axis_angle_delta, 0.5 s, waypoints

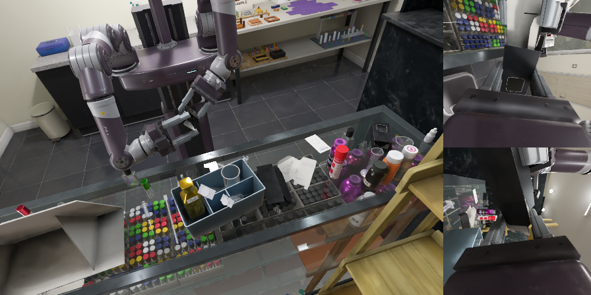R 473 10 214, -13 98 16, -26 -19 95, 51. L 383 17 192, 25 -76 -59, -29 -65 71, 55. Base. Camera 1073 14 682, -70 10 -70, 24 96 -11

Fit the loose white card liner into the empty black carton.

right position: 0.1 0.0 0.0; rotation: -0.12 0.42 0.90 0.1; gripper: 7.5
left position: 0.1 0.0 0.0; rotation: 0.79 0.59 0.19 0.1; gripper: 5.1
base: 0.0 0.0 0.0
